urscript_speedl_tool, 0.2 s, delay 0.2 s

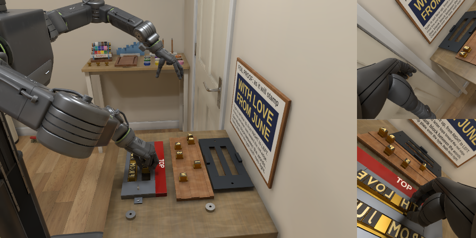R -105 519 651, 1 100 2, 100 -1 0, 15, tips 12 25 104, 21 52 106, 5 53 105, -8 34 48, -18 34 43. L -41 342 1031, 0 100 0, -99 0 16, 81, tips 13 10 103, 18 -89 104, 3 -90 105, -11 -90 102, -24 -88 86. Base. Camera 555, 0 47 88, 100 0 0

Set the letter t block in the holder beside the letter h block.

speedl(in_tool([0.001, 0.002, -0.001, 0.00, 0.00, 0.00]), a=5) # right
rq_move(254) # right
set_thumb([0.000, 0.000, 0.000]) # right
set_index([0.000, 0.000, 0.000]) # right
set_middle([0.000, 0.000, 0.000]) # right
set_ring([0.000, 0.000, 0.000]) # right
set_little([0.000, 0.000, 0.000]) # right
speedl(in_tool([0.000, 0.000, 0.000, 0.00, 0.00, 0.00]), a=5) # left
rq_move(0) # left
set_thumb([0.000, 0.000, 0.000]) # left
set_index([0.000, 0.000, 0.000]) # left
set_middle([0.000, 0.000, 0.000]) # left
set_ring([0.000, 0.000, 0.000]) # left
set_little([0.000, 0.000, 0.000]) # left
set_base([0.000, 0.000, 0.00])
